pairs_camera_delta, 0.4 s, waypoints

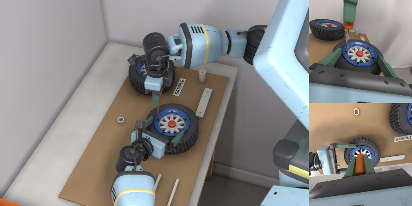R 11 -14 1225, 3 68 73, 27 -71 65, 22. L 35 82 1253, 53 -43 73, 84 38 -39, 110. Base. Camera 1078, -4 -68 -74

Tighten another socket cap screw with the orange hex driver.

R: position x=-1 y=+3 z=+4 rotation rx=+1.5 ry=+28.1 rz=+30.3 grip=-9 | L: position x=+1 y=+4 z=+3 rotation rx=-0.8 ry=+0.1 rz=+0.1 | base forward=+0 left=+0 turn_left=+0.0
